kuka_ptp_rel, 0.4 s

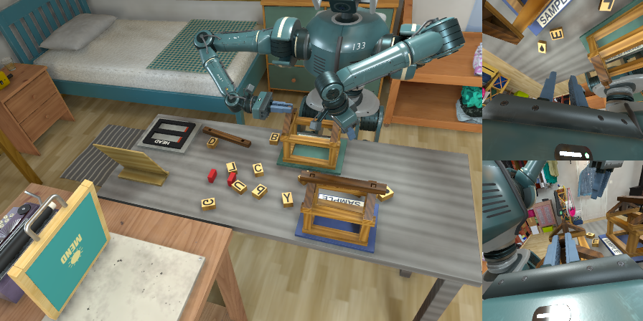R joints 92 85 -121 130 1 49 60, 278 -135 222, -6 100 0, 100 6 1, 11. L joints 128 12 -121 89 -46 96 13, 404 92 264, -26 28 -92, -73 -68 0, 25. Torso joints 433. Base. Camera 1253 183 1001, -62 -35 -70, -38 92 -12

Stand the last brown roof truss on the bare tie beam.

R: PTP_REL {A1 -2.02, A2 -1.08, A3 -0.75, A4 -1.45, A5 -0.58, A6 -0.59, A7 -2.14}
R: GRIP(0.0)
L: PTP_REL {A1 -0.06, A2 -0.07, A3 0.00, A4 -0.15, A5 0.00, A6 0.06, A7 -0.06}
